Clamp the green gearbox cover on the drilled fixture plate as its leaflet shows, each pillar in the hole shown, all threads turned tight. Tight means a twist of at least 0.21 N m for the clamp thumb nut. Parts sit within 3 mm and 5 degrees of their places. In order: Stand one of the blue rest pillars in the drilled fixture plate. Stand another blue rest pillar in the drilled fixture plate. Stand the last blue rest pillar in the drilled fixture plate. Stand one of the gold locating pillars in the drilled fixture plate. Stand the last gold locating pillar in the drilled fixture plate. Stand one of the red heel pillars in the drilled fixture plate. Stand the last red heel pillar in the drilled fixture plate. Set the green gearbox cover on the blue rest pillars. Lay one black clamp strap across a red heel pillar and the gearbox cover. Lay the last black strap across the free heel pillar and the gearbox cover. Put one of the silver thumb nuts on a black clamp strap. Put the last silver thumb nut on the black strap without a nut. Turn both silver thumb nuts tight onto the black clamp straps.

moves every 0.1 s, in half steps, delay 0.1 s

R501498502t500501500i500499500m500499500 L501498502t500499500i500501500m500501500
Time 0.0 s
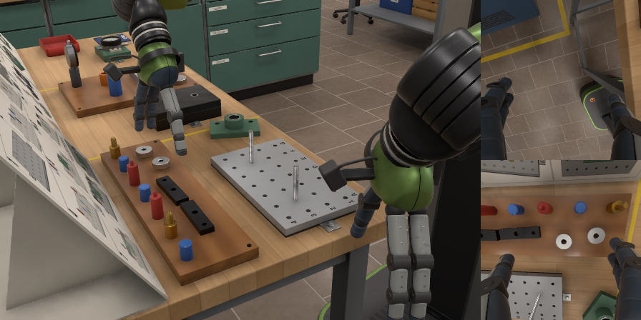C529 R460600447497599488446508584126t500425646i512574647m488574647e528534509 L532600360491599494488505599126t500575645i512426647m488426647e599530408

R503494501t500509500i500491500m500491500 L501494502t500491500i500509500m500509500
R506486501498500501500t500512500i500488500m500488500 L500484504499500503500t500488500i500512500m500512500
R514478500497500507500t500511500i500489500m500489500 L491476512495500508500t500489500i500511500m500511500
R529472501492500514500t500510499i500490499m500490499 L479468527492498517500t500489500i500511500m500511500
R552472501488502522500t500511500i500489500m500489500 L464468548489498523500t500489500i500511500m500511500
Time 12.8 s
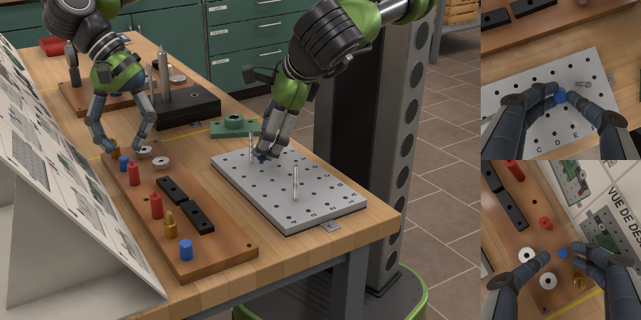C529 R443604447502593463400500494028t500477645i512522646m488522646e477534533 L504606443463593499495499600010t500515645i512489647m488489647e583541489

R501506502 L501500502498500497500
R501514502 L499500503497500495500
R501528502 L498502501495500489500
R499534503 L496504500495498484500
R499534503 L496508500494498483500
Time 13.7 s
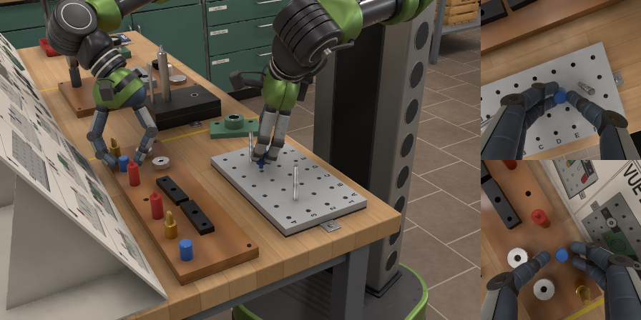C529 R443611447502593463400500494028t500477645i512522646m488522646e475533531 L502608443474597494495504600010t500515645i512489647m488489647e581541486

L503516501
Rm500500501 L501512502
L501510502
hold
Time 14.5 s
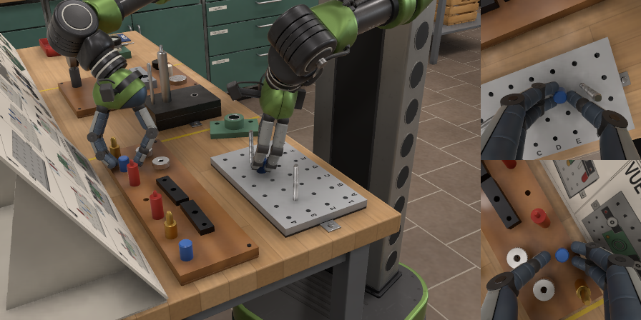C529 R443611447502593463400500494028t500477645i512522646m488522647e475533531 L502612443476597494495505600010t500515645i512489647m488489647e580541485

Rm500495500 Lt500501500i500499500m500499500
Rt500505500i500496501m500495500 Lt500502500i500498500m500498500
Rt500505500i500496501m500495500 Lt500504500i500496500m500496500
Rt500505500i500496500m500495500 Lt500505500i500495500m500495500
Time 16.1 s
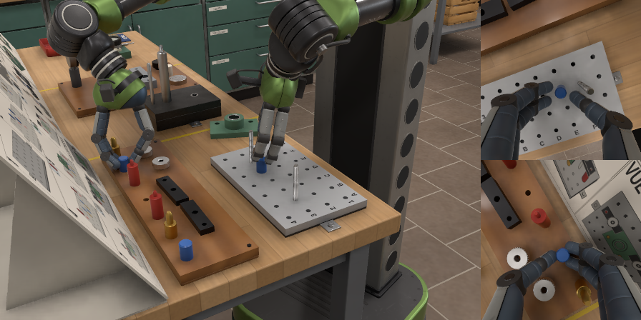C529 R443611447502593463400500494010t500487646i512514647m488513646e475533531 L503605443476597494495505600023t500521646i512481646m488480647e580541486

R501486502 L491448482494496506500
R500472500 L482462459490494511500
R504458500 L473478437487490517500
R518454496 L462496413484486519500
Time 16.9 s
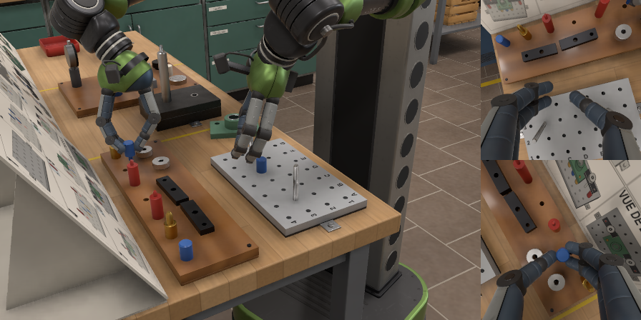C529 R448603445502593463400500494010t500487646i512514647m488513646e479535534 L494597423465592481483514598023t500520646i512481646m488480647e575541480

R628500468 L446512383503484505500
R632502465 L446512383511486503500
R634504466 L448514386515486502500
R633502464 L456516398519490500500
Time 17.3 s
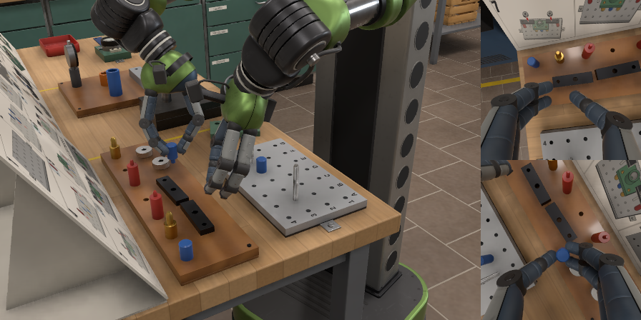C529 R469602439502593463400500494010t500487646i512514647m488513646e487537536 L484599403464591478474512596023t500521646i512481646m488480647e563537465

R634504466 L463516417519492500500
R634504466 L476514447514494500500
R631504468 L488512470
R617506472 L496508490503498501500
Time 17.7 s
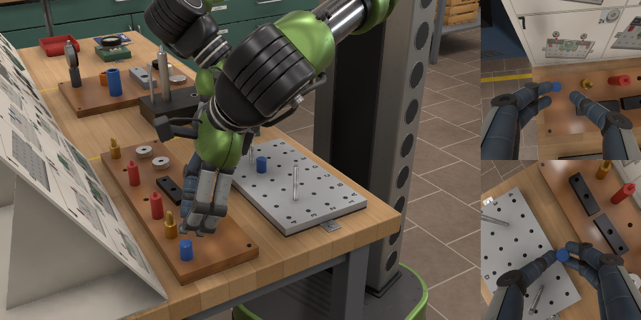C529 R491603433502593463400499494010t500487646i512514647m488513646e493537536 L477603387464592487469502595023t500521646i512481646m488480647e551527446

R597510478497500499500
R566512485
R540514492i500495498m500499500 L499498503
R517508497
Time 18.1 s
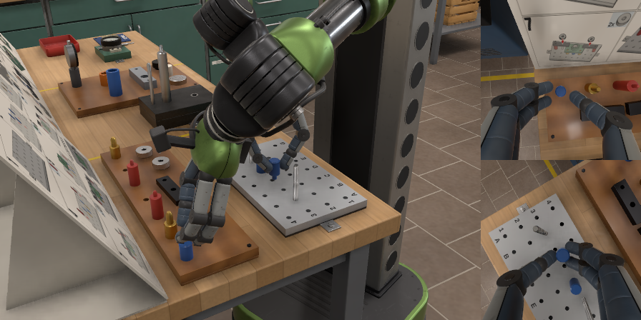C529 R509605428501593463400499494010t500487646i512514647m488513646e497537533 L477604386464593488468500595023t500521646i512481646m488480647e550526443

hold
hold
hold
hold
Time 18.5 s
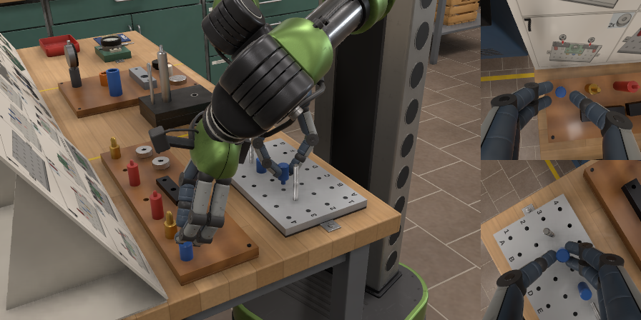C529 R511606428502593463400500494010t500487646i512514647m488513647e497537532 L476604386464593488468500595023t500521646i512481646m488480647e550525443

hold
hold
R499498503 L499498503
L498498504
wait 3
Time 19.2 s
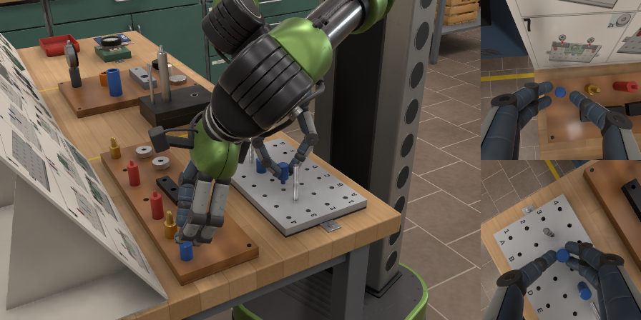C529 R511606428502593463400500494010t500487646i512514647m488513647e497537532 L476604386464593488468500595023t500521646i512481646m488480647e550525443

R500502504503500501500 L502504503t500503500i500497500m500498499
R500506504506500501500 L500512504
R501512502508500502500 L500524504502500499500t500502500m500498500
R501516502508500502500 L499532506
R501520502 L499532503
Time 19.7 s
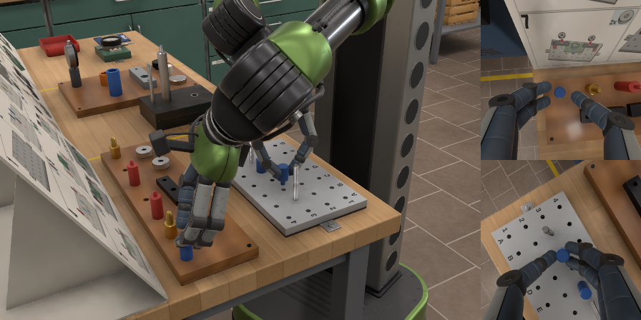C529 R511607428501594465400499494010t500487646i512514647m488513647e497536531 L476606386464593488468500595028t500523646i512479646m488479646e549525443

R501520502 L500526504
R499516503 L499514503
R500510504 L500504504
R500506504
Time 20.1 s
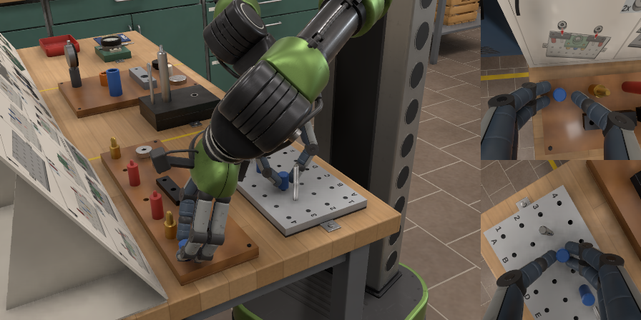C529 R511611428501595467400499494010t500487646i512514647m488513647e497535529 L476611386465593489468500595028t500523646i512478646m488478647e547523440

hold
hold
hold
R499498503t500503499i500496499 Lt500496500i500504500m500505500
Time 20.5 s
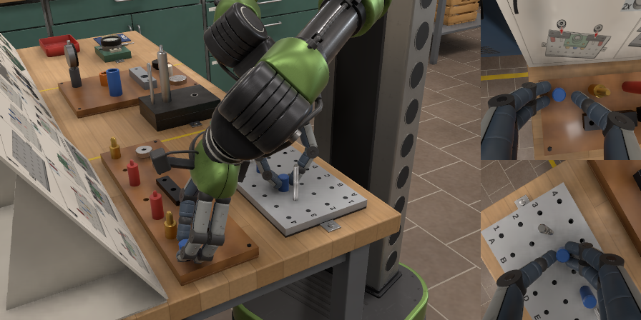C529 R511612428501594467400499494010t500487646i512514647m488513647e497535529 L476611386465593488468500595028t500523646i512478646m488478647e547522440

Rt500501500i500499500m500499500 Lt500495500
Rt500499500i500501500m500501500 Lt500495500i500504500m500505500
Rt500498500i500502500m500503500 Lt500495500i500504500m500506500
Rt500497500i500503500m500504500 Lt500495500i500504500m500505500
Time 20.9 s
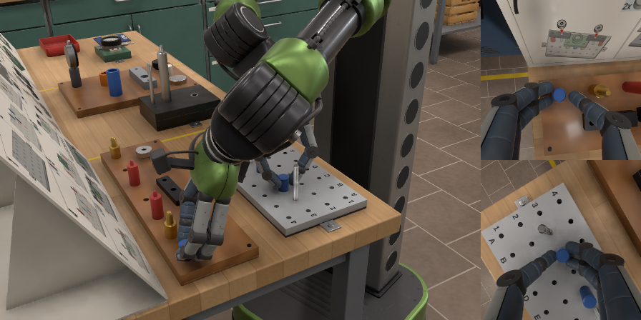C529 R511612428501595467400499494011t500486646i512515648m488513647e497535529 L476611386465593488468500595020t500519646i512482646m488482647e547522440

Rt500496500i500504500m500505500 Lt500495500i500504500m500506500
Rt500495500i500504500m500504500 Lt500495500i500504500m500506500
Ri500502499m500503500 Lt500500499i500499500m500506500
Lt500497498i500502499m500502498
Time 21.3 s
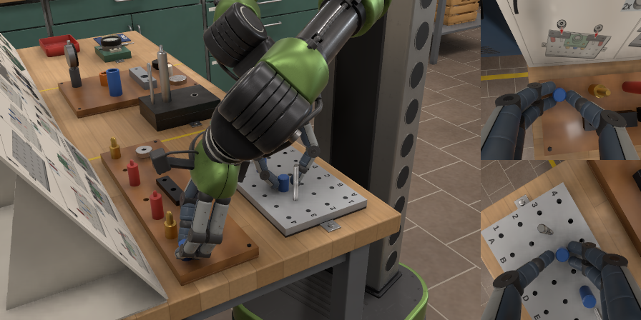C529 R511612428501595467400499494019t500482646i512519648m488518647e497535529 L476611386465593488468500595011t500514646i512485647m488488647e547522440

Lt500496498m500502498
Lm500501498
R499492503 L499492503
R499484503 L499484503i500503499
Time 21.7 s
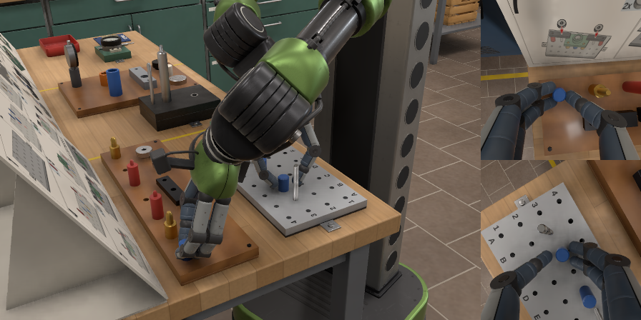C529 R511612428501595467400499494023t500480646i512519647m488519647e497535529 L476611386465593489468500595010t500514645i512485646m488488646e547522440

R494472506500502500500 L502470503
R485462509500504500500 L503458505
R462460519500510500500 L509450515
R438462529498514501500 L519448531500496500500
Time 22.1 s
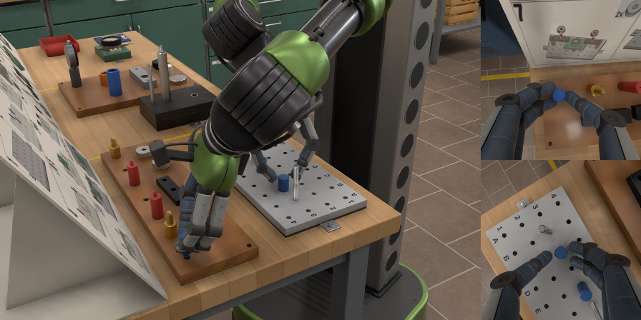C529 R510608428501595467400499495023t500480646i512519647m488519647e497536530 L476607386465593488468500595010t500513645i512485646m488488646e549524442

R412472540498520501500 L537450555500494500500
R393478548497526502500 L552454576500490500500
R380486553497530502500 L565462594500488500500
R377488555495530503500 L573472606500486500500
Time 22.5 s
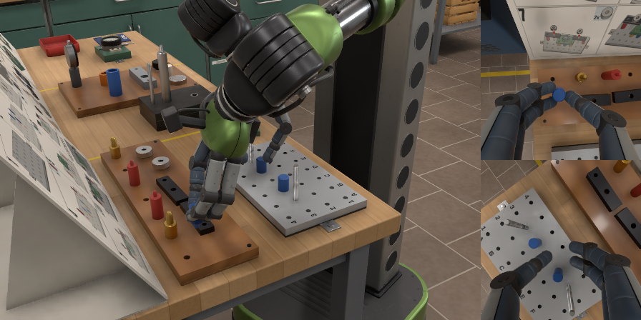C529 R497603434497594467400499506023t500480646i512519647m488519647e495538538 L481599393465593487465500594010t500513645i512485646m488488646e557532453

R377488555495530503500 L577484610500486500500
R376486554495530503500 L580494613500484500500
R377486553494530501500 L580504610500484500500
R376488554494530501500 L579512611500484500500
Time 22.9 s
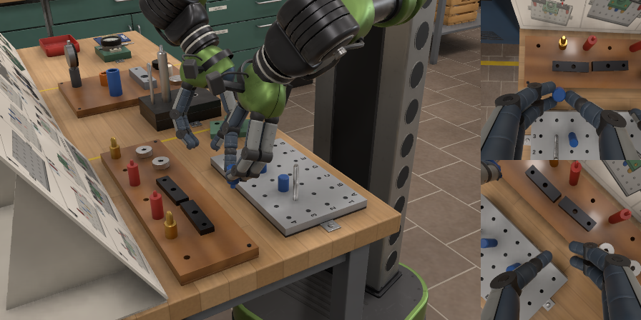C529 R476601443490593465403498523023t500480646i512519647m488519647e494540547 L494595411466593484458500591010t500513645i512485646m488488646e571540473

R377488553492530503500 L577520610500486500500
R378488554493530504500 L575528606500486500500
R383492551493528504500 L567534593500488500500
R393498548495526503500 L556538576500490500500
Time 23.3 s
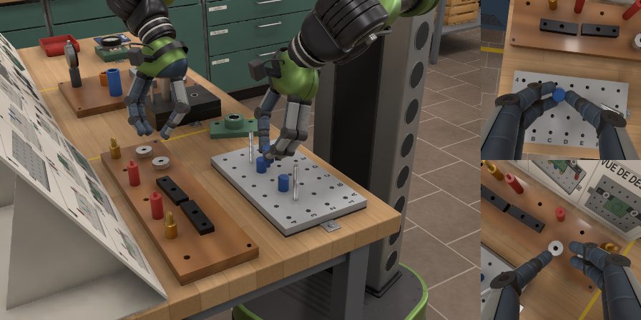C529 R455599451484592463408499540023t500480646i512519647m488519647e493540552 L507598429468593481450500586010t500513645i512485646m488488646e586540493

R416512536494520501500 L537534552500492500500
R440522525497514502500 L523526533
R466526514498508501500 L511514514
R485522507 L506506506
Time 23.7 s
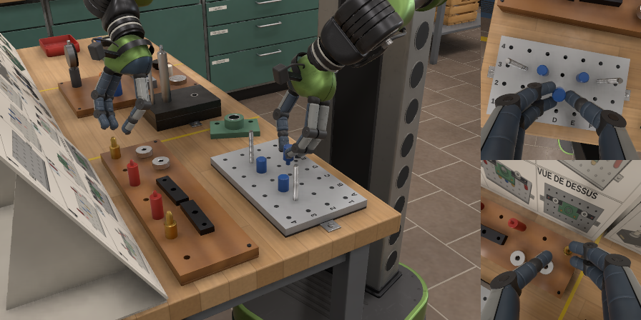C529 R439600458478590463414500551023t500480646i512519647m488519647e492540553 L514604439469593479445500584010t500513645i512485646m488488646e594538503

R498514504
hold
hold
hold
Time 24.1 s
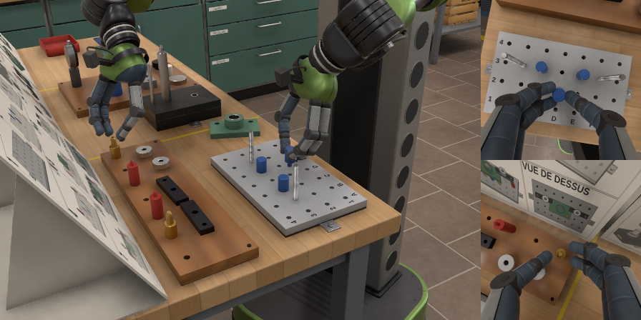C529 R437603459477590463415500552023t500480646i512519647m488519647e491540552 L515605440469593479445500583010t500513645i512485646m488488646e594538504

hold
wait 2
R502498499
L502500499
hold
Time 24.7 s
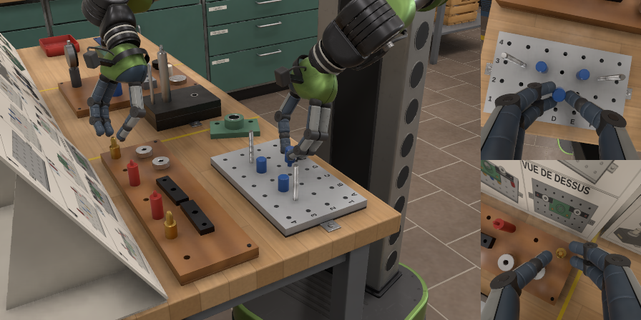C529 R437603459477590463415500552023t500480646i512519647m488519647e491540553 L515605440469593479445500583010t500513645i512485646m488488646e594538504

hold
hold
R501504502t500497500i500503500m500503500 L501502502501500497500
R501510502 L499504503
R503520501498500501500i500502500 L499510503501500494500
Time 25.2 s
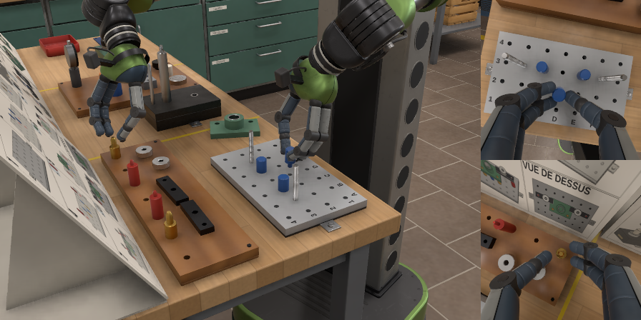C529 R437603459477590463415500552025t500478646i512521647m488521647e491540552 L515605440470593480445500583010t500513645i512485646m488488646e594538504

R503526501 L499516503501500494500
R503532501 L501518502501500494500
R503532501 L501518502500500496500
R503528501 L501518502
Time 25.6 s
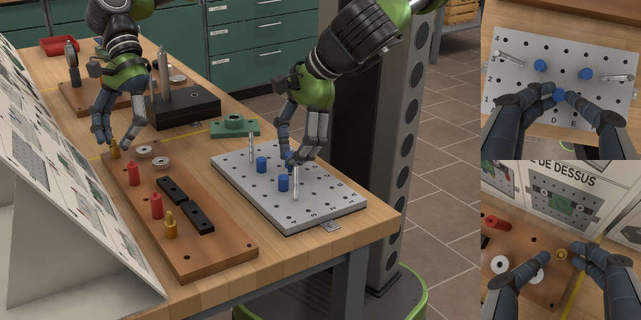C529 R437608459477590463415500552028t500477646i512522647m488522647e491540552 L515608440473594480445501583010t500513645i512485646m488488646e593539502

R503520501 L501518502
R503510501 L501514502
L501510502
hold
